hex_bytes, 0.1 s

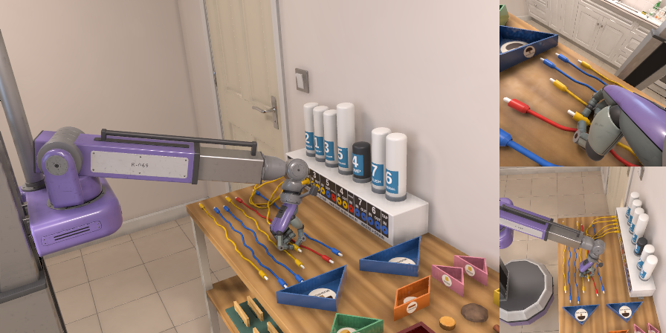R 50 769 1208, 32 94 -13, -83 21 -51, 0, tips 17 36 105, 19 57 103, 7 33 78, -8 29 71, -16 30 61. Base. Camera 767, -4 38 92, 99 11 0

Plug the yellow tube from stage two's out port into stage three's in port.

8057FE7FB800800800FFF8008008008008008008007FE7F18017FC7F37FF7FC7EA800800800
